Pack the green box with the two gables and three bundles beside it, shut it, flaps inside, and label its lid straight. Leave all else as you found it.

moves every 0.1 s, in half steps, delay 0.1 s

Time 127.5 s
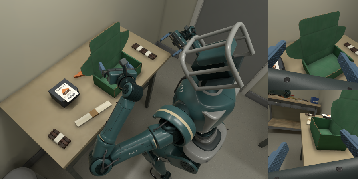C555 R559704472426507433436460566110e642743465 L486656395461528588591524533110e478691299

hold
R503500505500506496500
R508502514500514488500
R513502522499520482500
R516502527498524478500
R516504527498526478500
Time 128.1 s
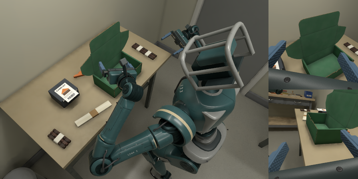C555 R561704475420514441440466573110e646742465 L486656395461528588591524533110e478691299

R517504529497526479500
R517504529494526478500
R519502528494526478500
R518502526495526480500
R516502523496522481500
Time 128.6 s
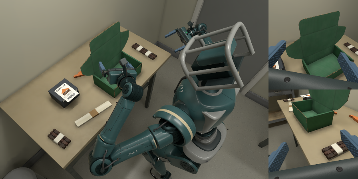C555 R566705483413530461455481587110e656736465 L486656395461528588591524533110e478691299

R509502515497514488500
R504502507499506494500
hold
hold
hold
R500496500 L500496500
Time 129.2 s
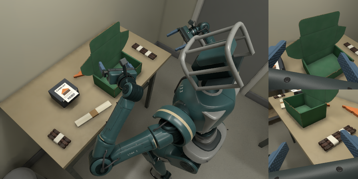C555 R568706486412536468461486591110e660733466 L486656395461528588591524533110e478691299

R500486500e497488499 L500486500e500486500
R500472500e499472498 L500472500e501470497
R500458500e500460500 L500458500e500458500
R500450500e500454504 L500450500e495454508
R500450500e500454504 L500450500e495454508
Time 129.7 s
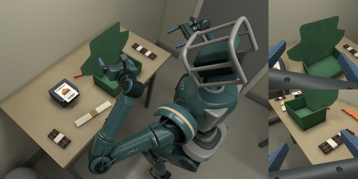C555 R568698486412536468461486591110e660728466 L486649395461528588591524533110e478686299

R500456500e500458500 L500456500e499458503
R499456498e500458500 L500458500e498458501
R500456500e500458500 L500456500e500456500
R500458500e502460499 L500458500e500458500
R500460500e501460497 L500460500e502460499
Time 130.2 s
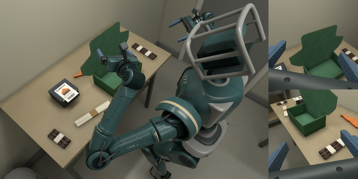C555 R568686486412536468461486591110e659716467 L486636395461528588591524533110e477674300

R500458500e502458499 L500458500e500458500
R500458500e501458497 L500458500e502456499
R500458500e501458497 L500458500e501458497
R500464500e500460496 L500462500e503458493
R500474500e500470493 L500474500e505466490
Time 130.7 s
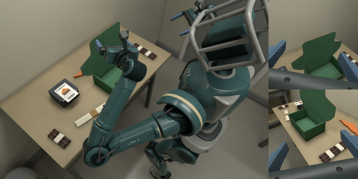C555 R568674486412536468461486591110e660704467 L486625395461528588591524533110e477662300

R500488500e501484495 L500488500e505482492
hold
hold
L500498500
hold
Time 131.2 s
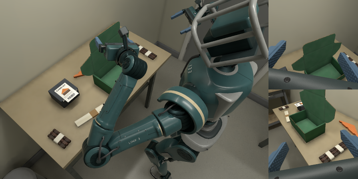C555 R568672486412536468461486591110e660700465 L486623395461528588591524533110e478658299

hold
B501499505
B504496516
B507492530
B510488542
B512485553
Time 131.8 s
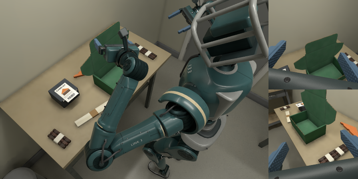C555 R561672487414536463456486588110e651700474 L484623391456528585589524538110e484658294

B515483562
B517482570
B518481574
B518480577
B518480576
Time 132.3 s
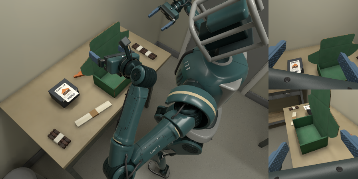C555 R531672488426536443435486575110e621700499 L480623375436528572577524559110e505658281

B517481573
B516482567
B514484560
B512487550
B509490538
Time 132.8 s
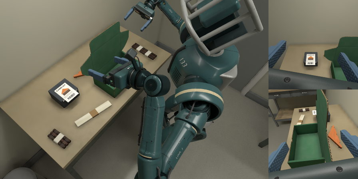C555 R501672481443536426418486556110e587700513 L481623359420528553560524577110e528658274

B506493526
B503496513
hold
hold
hold
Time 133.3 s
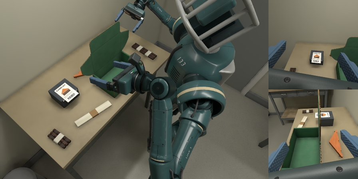C555 R494672478448536422415486550110e580700515 L482623355417528548554524580110e532658273

hold
hold
E496500
E477503
E445506
E411510
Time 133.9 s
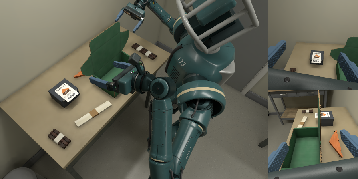C555 R494672477448536422415486551110e580700515 L482623355417528548555524580110e532658273

E387513
E380514
E391512
E420509
hold
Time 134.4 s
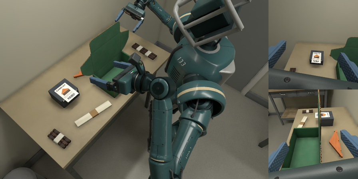C555 R494672478448536422415486551110e580700515 L482623355417528548555524580110e532658273

hold
hold
hold
hold
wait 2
R519498506
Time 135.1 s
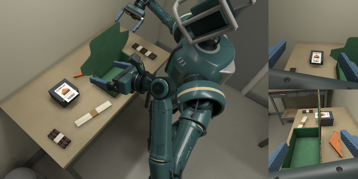C555 R494672477448536422415486551110e580700515 L482623355417528548555524580110e532658273

R543498511500498500500
R569498506498498501500
R585498497498500501500
R592502487
R590506481502500499500
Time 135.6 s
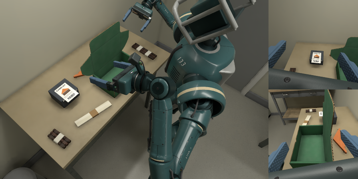C555 R507672479448535422415486551110e589705510 L482623355417528548555524580110e532658273

R573504481
R551502485
R527500490
hold
hold
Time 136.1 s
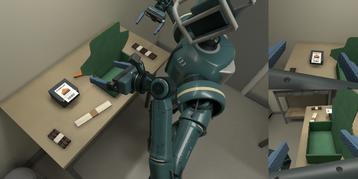C555 R524672475447535423415485551110e598710502 L482623355417528548555524580110e532658273

hold
B500500505
B499501518
B498501536
B497501551
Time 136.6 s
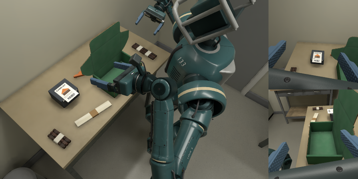C555 R523672474449535421414486549110e596710502 L483623353416528546553524582110e535658272

B497501558
B497501555
B498501545
B499501528
hold
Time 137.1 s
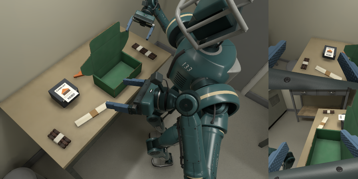C555 R511672459465536413406486531110e577710501 L495622333409528529536524590110e561658264

hold
hold
hold
hold
E499500
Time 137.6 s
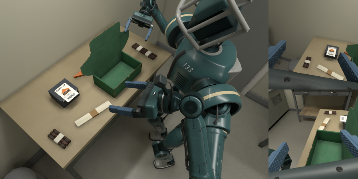C555 R510672458467535413406486530110e576710501 L496623331408528528535524591110e563658263

E486498
E462496
E440494
E434494
E451495
hold
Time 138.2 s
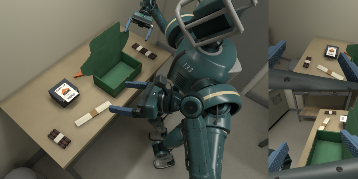C555 R510672458467535413406486530110e576710501 L496623331408528528535524591110e563658263

hold
hold
hold
hold
hold
R498502523502506499484
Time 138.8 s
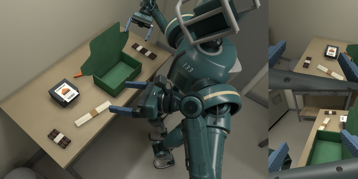C555 R510672458467535413406486530110e576710501 L496623331408528528535524591110e563658263

R494506546502516499500
R492510572500524497500
R489514590502528496500
R487520600505530493500e535484510
R484526602506528492500e542472519
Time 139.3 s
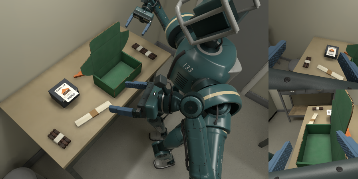C555 R508675475452538421412488547094e579710500 L496622331408528528535524591110e563658263

R478534602507526489500e528474521
R470540598508524488500e511480519
R461546590511522488500
R453552584511520485500
R444556576513518484500
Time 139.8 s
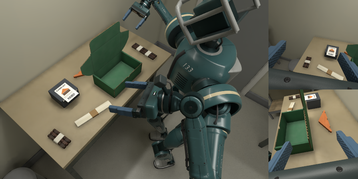C555 R500685500441549436424492564094e584704505 L496623331408528528535524591110e563658263

R436560567514516483500
R428560555515514480500
R425562547515512480500
R424564543513512481500
R427566540513510481500
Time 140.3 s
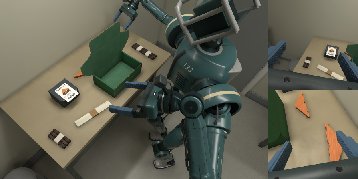C555 R481703517445567451432497573094e574694515 L496623331408528528535524591110e563658263

R431568539513510481500
R440566540511512483500
R456554532510510487500
R471540524506508492500
R486520512503504495500
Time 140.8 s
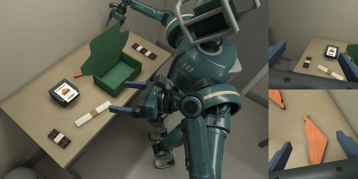C555 R468718526451578460437500577094e564687520 L496623331408528528535524591110e563658263

R495506504
hold
hold
R498520494500500500494
R496540493
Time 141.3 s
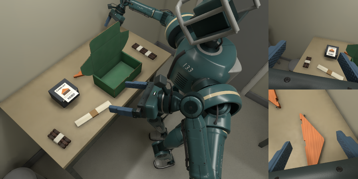C555 R467720527452579462438500578093e562686520 L496622331408528528535524591110e563658263

R497558490e497528484
R497564490500498500500
R497562490
R495550494
R493542495
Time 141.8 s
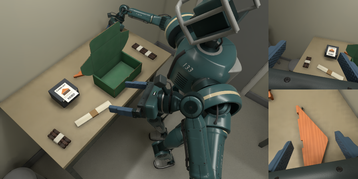C555 R466735524453579461437501578088e561691517 L496623331408528528535524591110e563658263

R493536495
R497522497
hold
hold
R500500500500500500460
